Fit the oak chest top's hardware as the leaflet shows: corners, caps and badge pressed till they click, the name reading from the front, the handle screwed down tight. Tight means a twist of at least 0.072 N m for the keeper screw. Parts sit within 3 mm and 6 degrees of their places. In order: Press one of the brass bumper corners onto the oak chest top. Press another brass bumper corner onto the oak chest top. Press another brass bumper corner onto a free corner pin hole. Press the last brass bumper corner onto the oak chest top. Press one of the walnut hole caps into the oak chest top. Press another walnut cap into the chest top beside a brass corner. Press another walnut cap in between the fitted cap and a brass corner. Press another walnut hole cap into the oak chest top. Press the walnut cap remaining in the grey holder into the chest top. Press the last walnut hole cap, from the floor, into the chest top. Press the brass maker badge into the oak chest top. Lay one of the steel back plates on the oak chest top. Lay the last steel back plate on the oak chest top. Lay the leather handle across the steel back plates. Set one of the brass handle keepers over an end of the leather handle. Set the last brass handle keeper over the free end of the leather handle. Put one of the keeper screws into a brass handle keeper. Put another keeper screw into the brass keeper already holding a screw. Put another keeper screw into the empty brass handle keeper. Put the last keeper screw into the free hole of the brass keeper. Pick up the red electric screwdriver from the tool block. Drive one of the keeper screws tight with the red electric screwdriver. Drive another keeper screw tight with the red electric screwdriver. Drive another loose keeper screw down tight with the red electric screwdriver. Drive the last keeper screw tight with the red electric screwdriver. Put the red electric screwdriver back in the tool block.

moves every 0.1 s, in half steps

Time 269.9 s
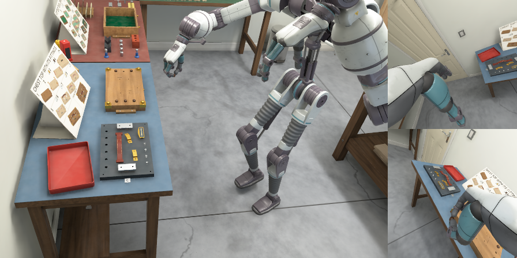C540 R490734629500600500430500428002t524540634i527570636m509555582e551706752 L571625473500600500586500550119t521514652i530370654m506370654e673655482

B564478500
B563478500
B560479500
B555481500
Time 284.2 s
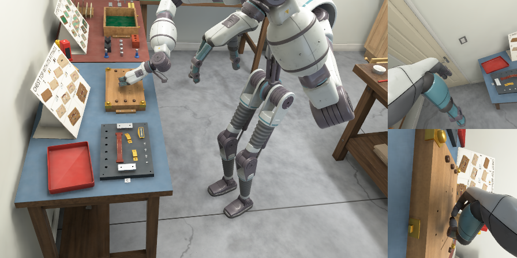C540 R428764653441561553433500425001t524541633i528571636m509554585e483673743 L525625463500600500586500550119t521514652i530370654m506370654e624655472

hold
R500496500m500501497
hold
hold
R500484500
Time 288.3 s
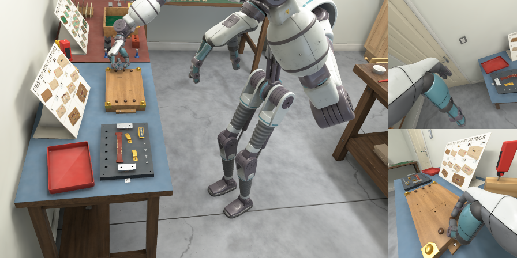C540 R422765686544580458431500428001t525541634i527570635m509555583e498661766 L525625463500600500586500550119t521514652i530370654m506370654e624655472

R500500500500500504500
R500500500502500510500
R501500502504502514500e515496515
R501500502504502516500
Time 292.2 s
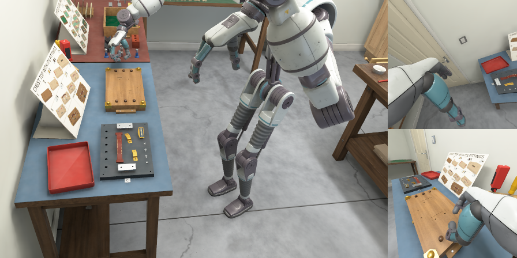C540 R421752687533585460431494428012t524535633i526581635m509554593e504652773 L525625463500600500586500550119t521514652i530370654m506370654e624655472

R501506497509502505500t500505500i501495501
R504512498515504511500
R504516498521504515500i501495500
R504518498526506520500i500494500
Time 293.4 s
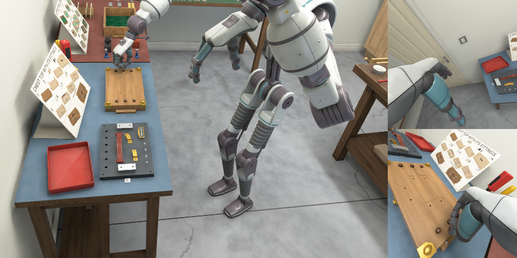C540 R422762687502600498424500434000t524547634i528565636m509554593e506648775 L525625463500600500586500550119t521514652i530370654m506370654e624655472

Rt500501499i500498499
R500502500503500501500t500502498i500497498m500500497
Rm500499496
hold
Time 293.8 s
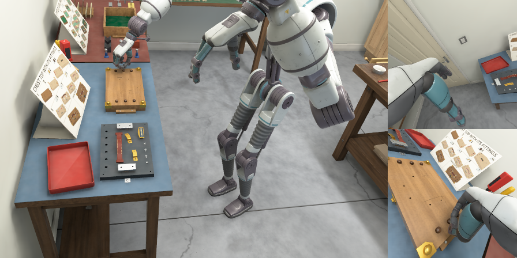C540 R422763687500600500424500435000t524548633i528565635m509554590e506649775 L525625463500600500586500550119t521514652i530370654m506370654e624655472

Rm500500496
R500508500
R499516503m500501497
R501516502
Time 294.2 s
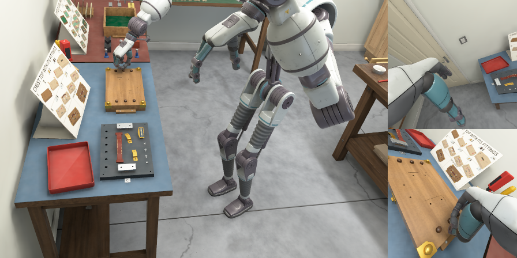C540 R422764687500600500424500435000t524548633i528565635m509554586e505649774 L525625463500600500586500550119t521514652i530370654m506370654e624655472

R500510500
R499506498t500501499i500499499
R499506498
R500506500
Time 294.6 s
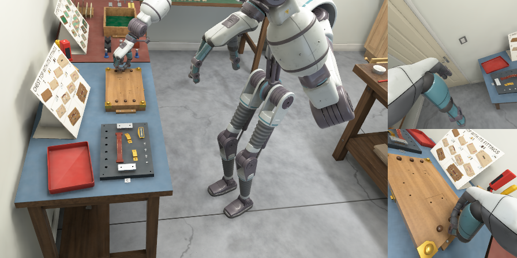C540 R422766687500600500424500435000t524548633i528565635m509555586e505650774 L525625463500600500586500550119t521514652i530370654m506370654e624655472

R500508500
R500510500t501504499i501497499
R500510500t501506497i501495497m500500498
R501510502t501507497i501494497m500500496
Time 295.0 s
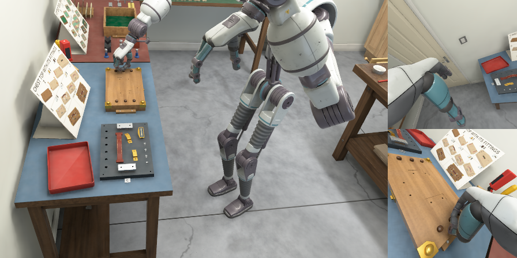C540 R422767687500600500424500435000t524549632i528564634m509555585e505651774 L525625463500600500586500550119t521514652i530370654m506370654e624655472

hold
R501498502m500500496
R501488502m500501497
R500480500
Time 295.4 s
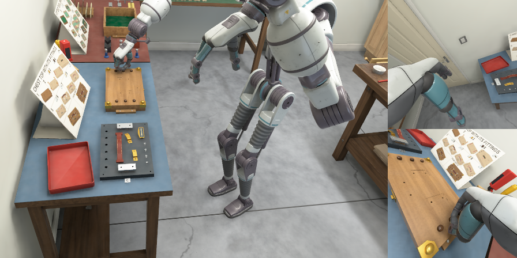C540 R422766687500600500424500435000t524549632i528564634m509555580e505650774 L525625463500600500586500550119t521514652i530370654m506370654e624655472

R499476498
Rm500500499
R500494500
hold
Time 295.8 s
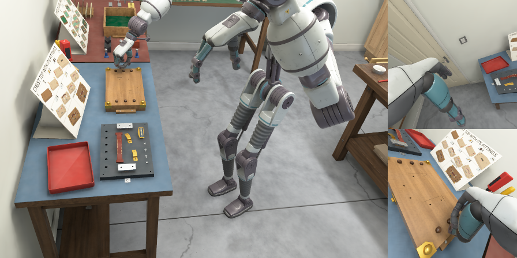C540 R422763687500600500424500435000t524549632i528564634m509556579e506649775 L525625463500600500586500550119t521514652i530370654m506370654e624655472

R498500501
R500500500t501506498i501495498
R502492490500502500500t501500499i500502499m500499503
R509486475500504500500t500489502i498514501m500500507
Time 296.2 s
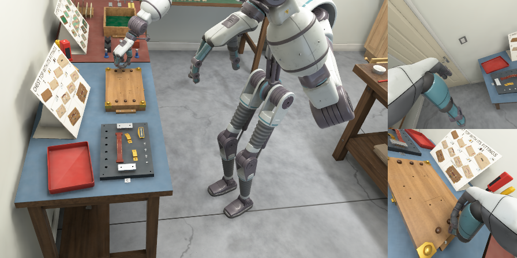C540 R422762686500600500424500435000t524549632i528564634m509555579e506649775 L525625463500600500586500550119t521514652i530370654m506370654e624655472

R518490445500506500500t500482502i497521501m500497511
R529498419500510500500t500483502i498519501m500499510
R533502402500512500500t500490501i499510500m499500507e471530471
R534500395501512502500t500497499e465536463
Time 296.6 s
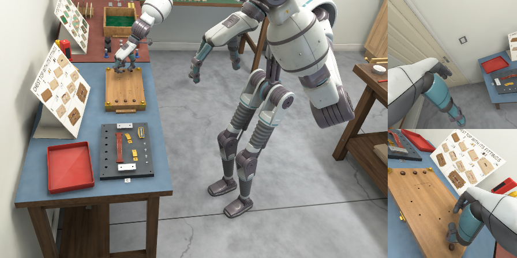C540 R427761671501600500420500440018t524531634i526585635m509554591e502653771 L525625463500600500586500550119t521514652i530370654m506370654e624655472

R534500390501512502500m500501502e463544457
R537502391500514500500i500499500e462550451
R536502394500514500500
R535500392500512500500
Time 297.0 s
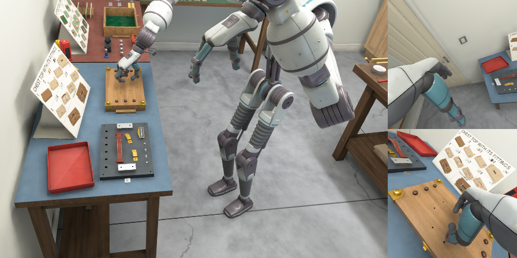C540 R434761648500600500414500448019t524531633i526585635m509555593e494663761 L525625463500600500586500550119t521514652i530370654m506370654e624655472

R538502393500512500500
R538502393500512500500
R535502392500512500500e460556419
R537502391503512501500e460556410
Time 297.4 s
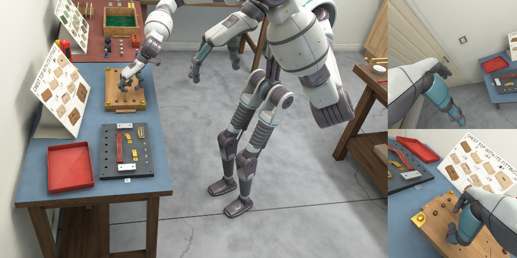C540 R442762625501600499410500457018t524531633i526585635m509555593e486675746 L525625463500600500586500550119t521514652i530370654m506370654e624655472

R537500391503512501500e464558404
R535498392500514500500e470556402
R538502393500514500500e475554398
R538502393501512502500e479552392
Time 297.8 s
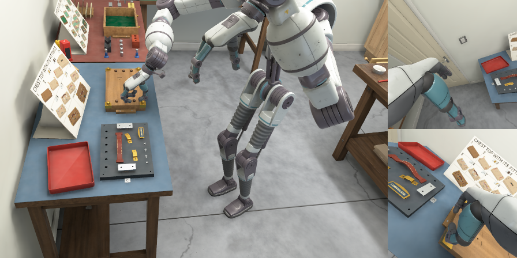C540 R450762602501600500406501466018t524531633i526585635m509555593e480687725 L525625463500600500586500550119t521514652i530370654m506370654e624655472

R535500392501512502500e483548388
R538502393500512500500e489546385
R537500391500512500500e494542383
R536502394501512502500e500536381
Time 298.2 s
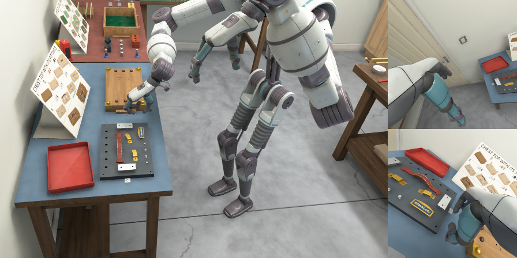C540 R457762579501600500403501475018t524531633i526585635m509555593e477697701 L525625463500600500586500550119t521514652i530370654m506370654e624655472

R533510402501512502500e506534389
R529518414500510500500e511530402
R521524441
R511522469
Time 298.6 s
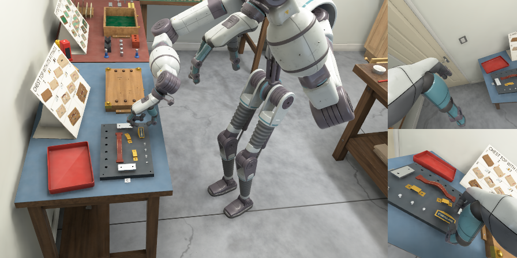C540 R463765562501600500402501481018t524531633i526585635m509555593e479703681 L525625463500600500586500550119t521514652i530370654m506370654e624655472

R504516490
hold
hold
hold
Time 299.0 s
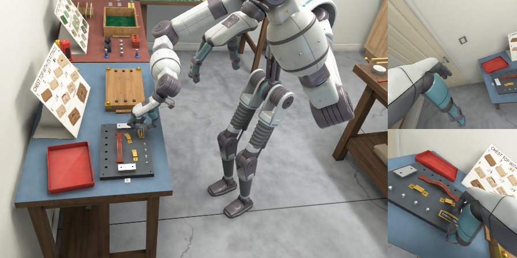C540 R464767560500600500402500481018t524531633i526585635m509555593e480704680 L525625464500600500586500550119t521514652i530370654m506370654e624655472

R496508495
R492512490501500502500
R491516489
R489516489
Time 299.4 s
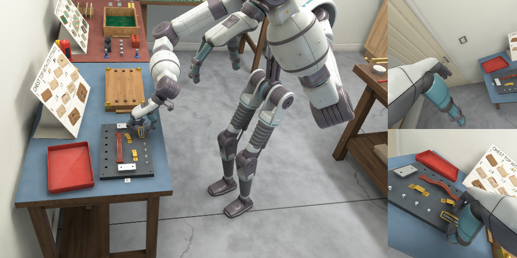C540 R462770558500600500402500481018t524531633i526585635m509555593e480705678 L525625463500600500586500550119t521514652i530370654m506370654e624655472

R493516494
R497512497
R500508500
hold
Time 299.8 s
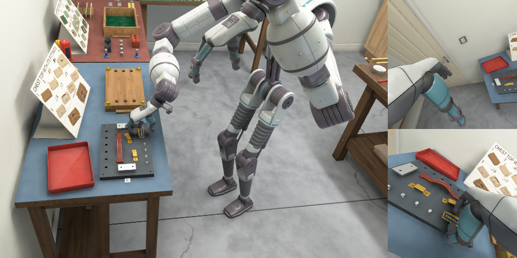C540 R461772558500600500402500481018t524531633i526585635m509555593e481706677 L525625463500600500586500550119t521514652i530370654m506370654e624655472

R500500500
Rt500502500i500499500
Rt500505500i500495500
hold
Ri500495500
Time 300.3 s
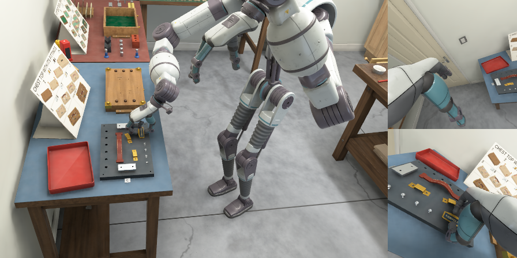C540 R461772558500600500402500481013t524534633i526581635m509555593e481706677 L525625463500600500586500550119t521514652i530370654m506370654e624655472

Rt500502500i500495500
Ri500495500
Rt500497500i500499500
Rt501501499i501498499m500500499
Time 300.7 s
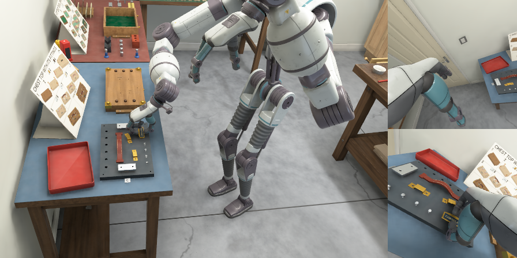C540 R461772558500600500402500481011t524535634i526578636m509555593e481706677 L525625463500600500586500550119t521514652i530370654m506370654e624655472

Rt501504498i501496498m500499496
Rt501506497i501494497
Rm500500496
R500494500t500507498i501492497m500500496
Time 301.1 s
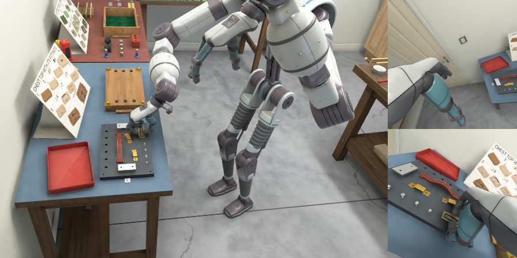C540 R461772558500600500402500481010t524535633i526578635m509554589e481706677 L525625463500600500586500550119t521514652i530370654m506370654e624655472

R500488500m500500496
R500486500m500500496
R500488500t501507497m500500496
hold
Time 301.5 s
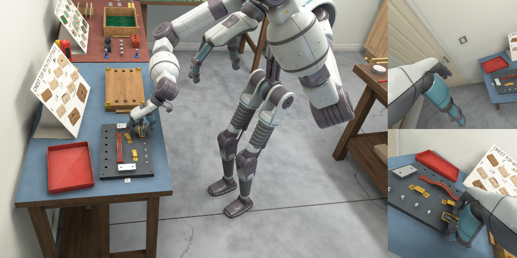C540 R461770558500600500402500481010t524535634i526577636m509554584e481705677 L525625463500600500586500550119t521514652i530370654m506370654e624655472

R500496500m500500496
Re496494500
hold
Rm500501498
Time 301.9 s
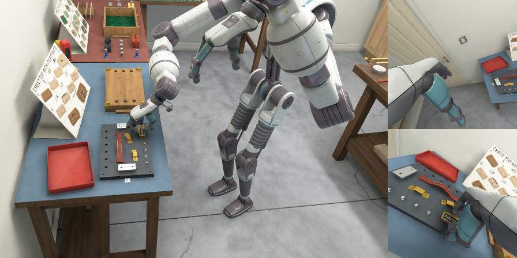C540 R461769558499600500402500481010t524535634i526577636m509554580e480704677 L525625463500600500586500550119t521514652i530370654m506370654e624655472

R500500500
R500486500
R500468500
R499440503
